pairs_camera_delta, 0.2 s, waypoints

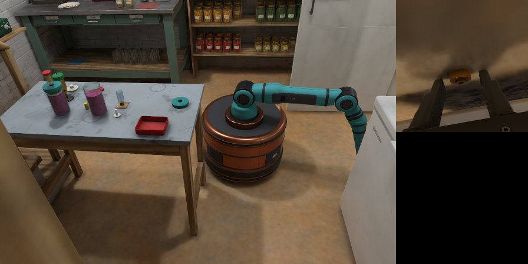R 1102 452 1995, -8 99 -10, 98 7 -17, 44. Base. Camera 1674, -6 -78 -62

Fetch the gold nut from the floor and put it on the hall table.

position x=-1 y=+1 z=+0 grip=-26 | base forward=+0 left=+0 turn_left=+0.0
